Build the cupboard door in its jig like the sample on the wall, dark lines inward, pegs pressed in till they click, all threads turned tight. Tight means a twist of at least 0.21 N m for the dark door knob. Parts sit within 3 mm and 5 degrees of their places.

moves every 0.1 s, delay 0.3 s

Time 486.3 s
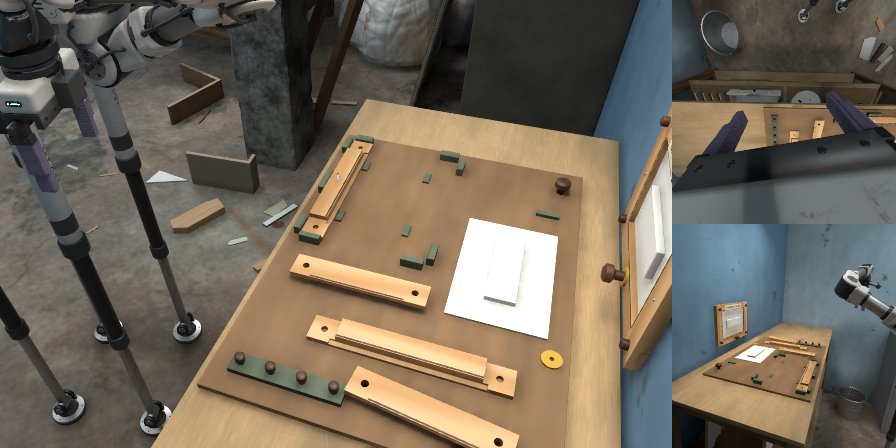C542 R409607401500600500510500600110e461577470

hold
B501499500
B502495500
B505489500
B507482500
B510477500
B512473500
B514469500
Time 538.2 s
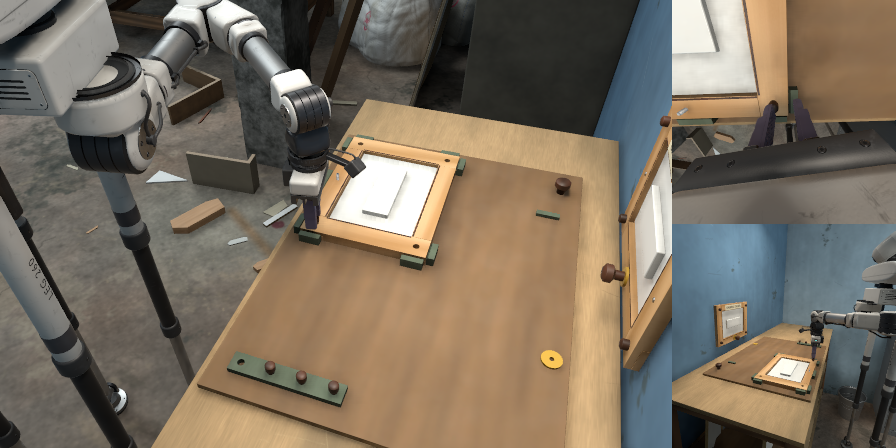C542 R485675444500600501485501401026e433608518

R500510499e501511501
Re500507501
hold
hold
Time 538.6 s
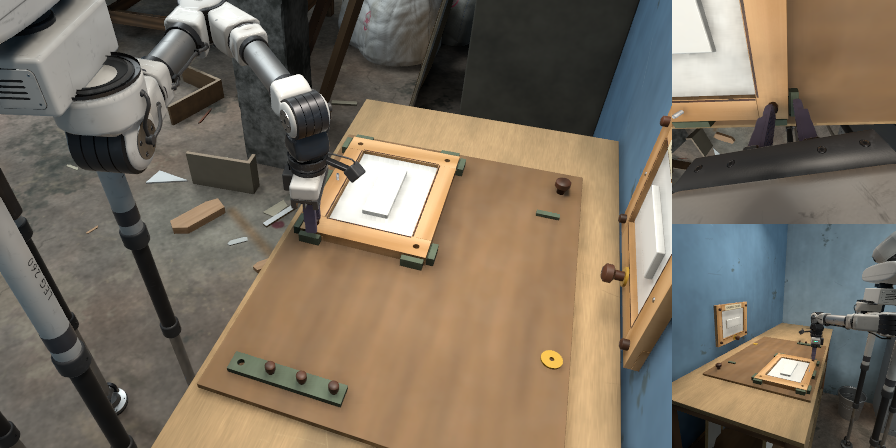C542 R485677444501600502485502401026e434609518

hold
R500502499
R500494498
R502480491498499501500
R504470481499498500503
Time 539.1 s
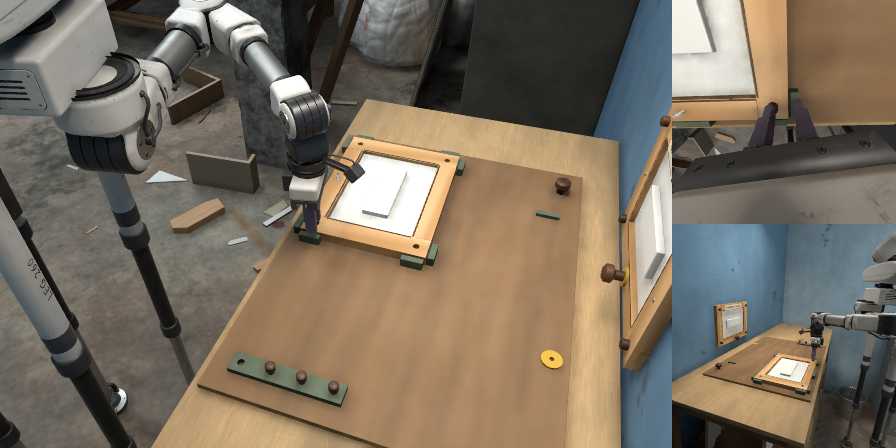C542 R485677444501600502485502401026e434609518

R507477463500497500500
R509490448500497500500
R505498440499496501500
R499499438499495501500
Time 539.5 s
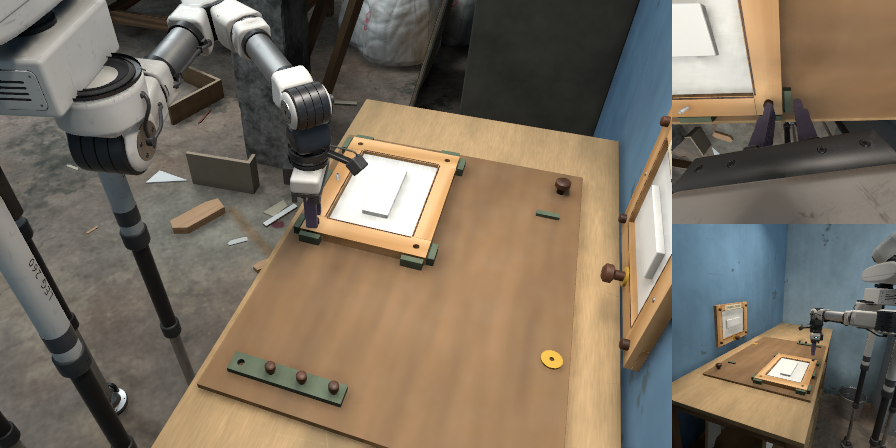C542 R486668438501600501487501401026e442604514

R492500438500495500500
R486500439500496500500e554493453
R481500441499496500500e548496449
R478500442499495500500e544496443
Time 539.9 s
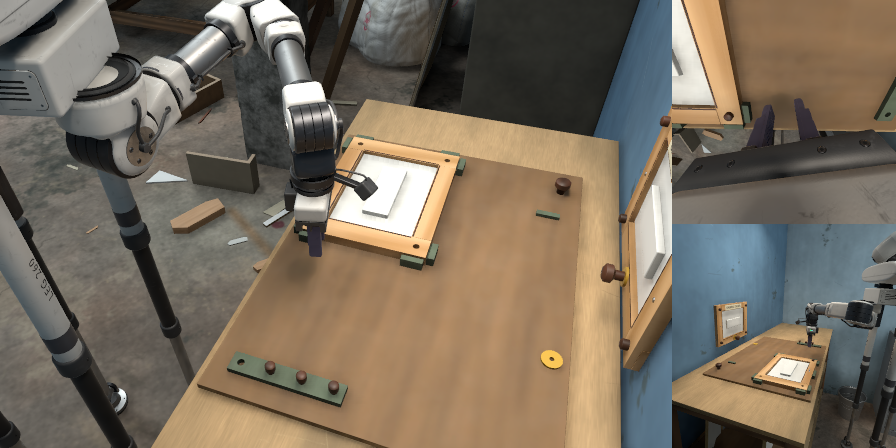C542 R487667413500600501493501400029e469599498

R477500443500495500500
R478501444500496500500
R481505452499497500500
R485510463499497500500
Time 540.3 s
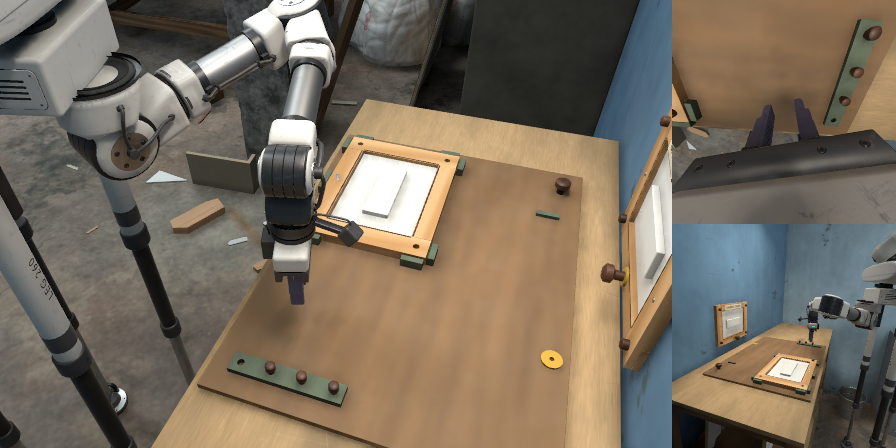C542 R479667388500600501500501400029e488597474

R491512478
R496512490
R499508498
hold
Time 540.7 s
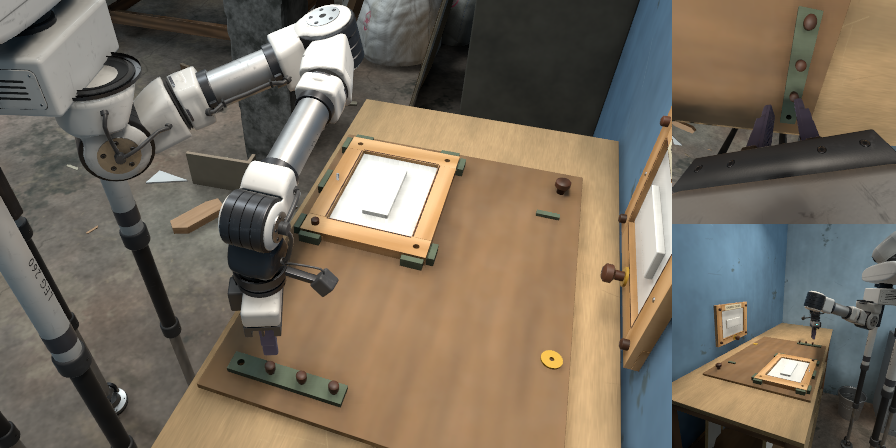C542 R471670369501600501505501400029e496596454

hold
hold
hold
R500507500
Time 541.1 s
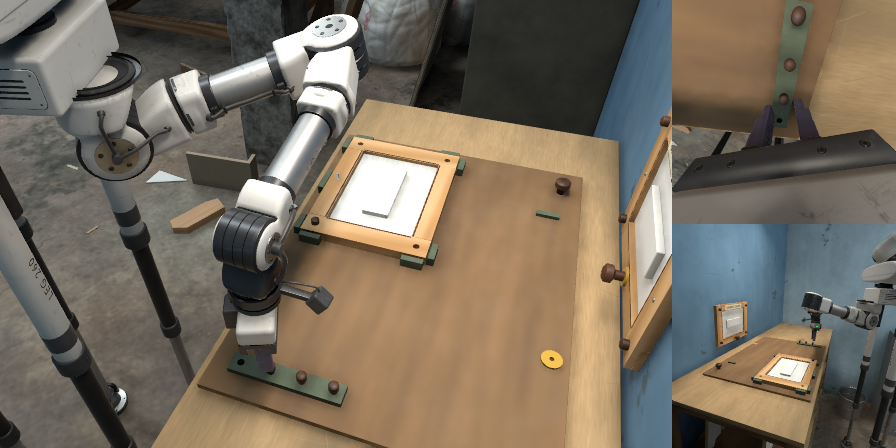C542 R471672368501600500505500400029e496597453

R500514500
R500517500
R501514500500500500471
R500508500
R500504500
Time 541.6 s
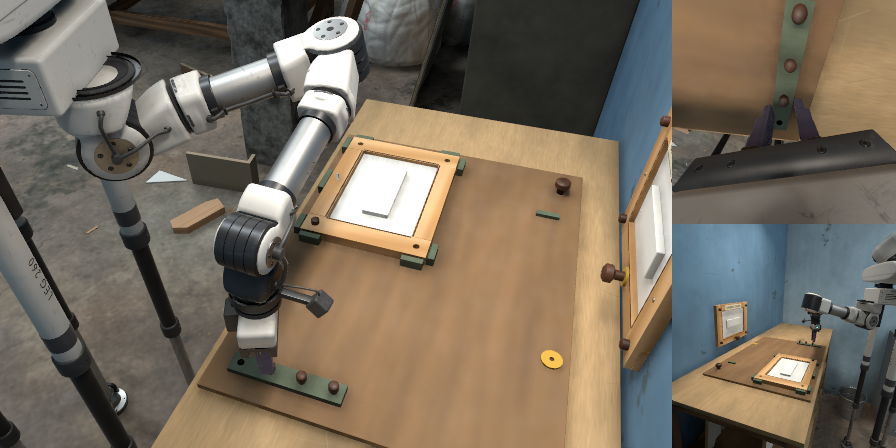C542 R471676368501600500505500400029e497599453

hold
hold
hold
hold
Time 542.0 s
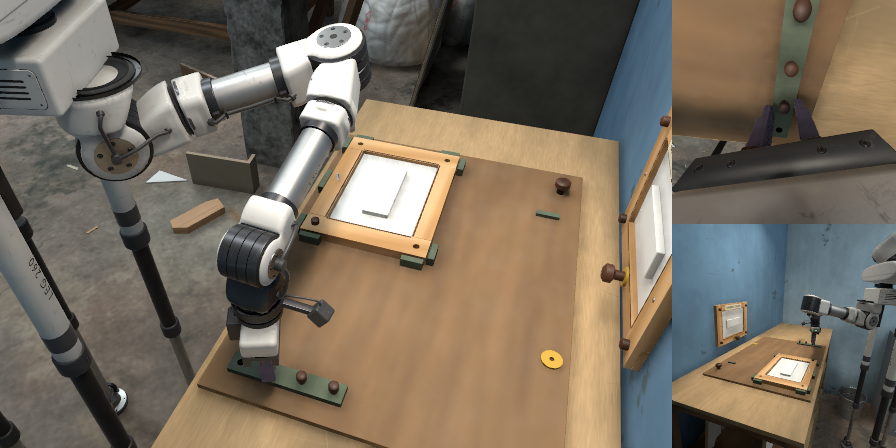C542 R471679368501600500505500400021e497601452

hold
hold
R500492500
R501483501
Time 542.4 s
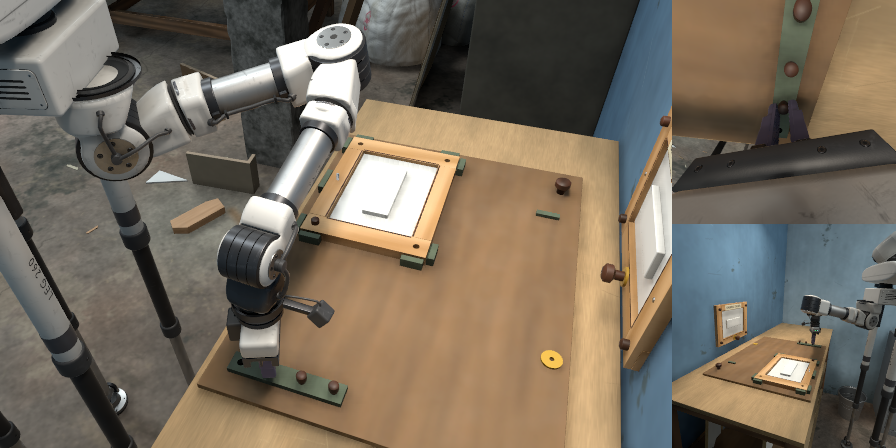C542 R471679368501600500505500400014e497601452

R502470506
R504463515500499500500
R509471533500498500500e481489542
R513484550501498500500e474499558
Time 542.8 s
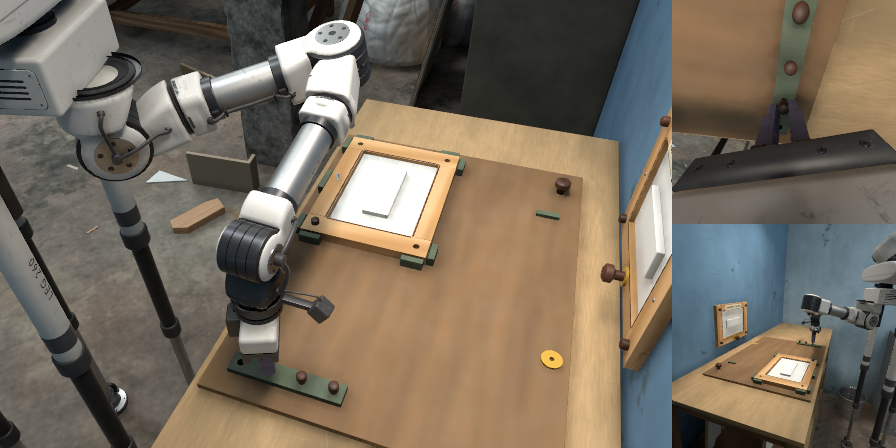C542 R471674368501600500505500400014e496597455

R515494560500498500500
R515498563500497500500
R516500563501497500500
R516501563501497500500
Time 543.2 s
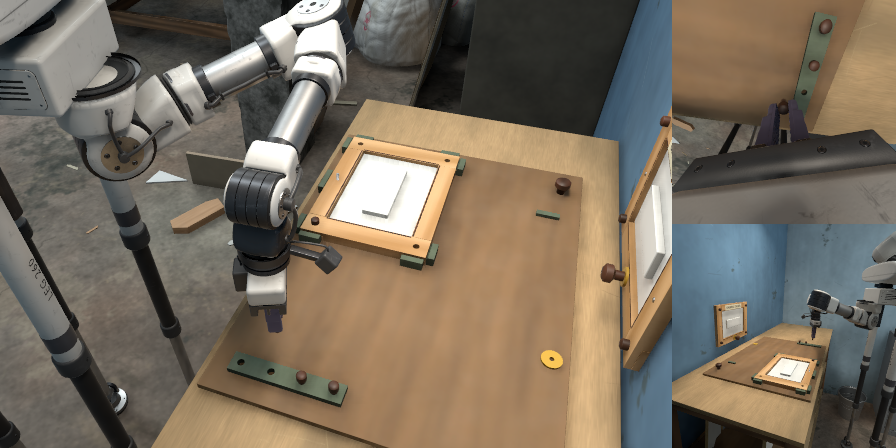C542 R475664384501600500507500400014e485595477

R516501563
R516500563501498500500e442514544
R517500563501497500500e442514537
R517500563501497500500
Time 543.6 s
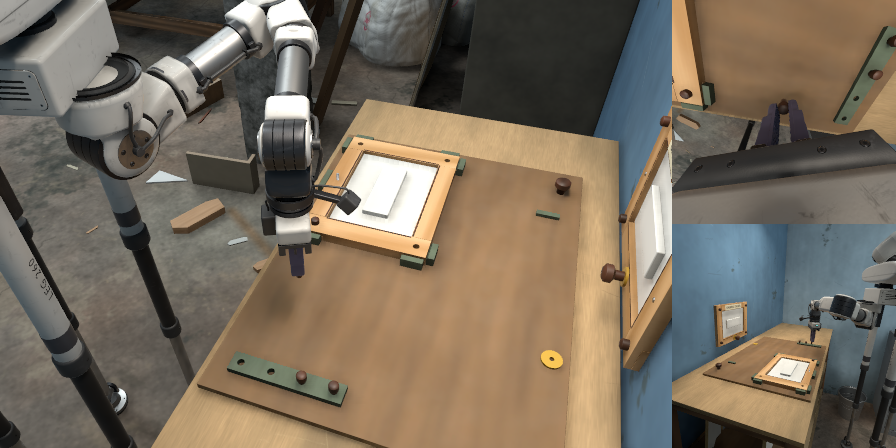C542 R483664414500600500511500401014e463599502

R517500563500497500500
R517500563
R517501563501498499500
R516501563501497499500
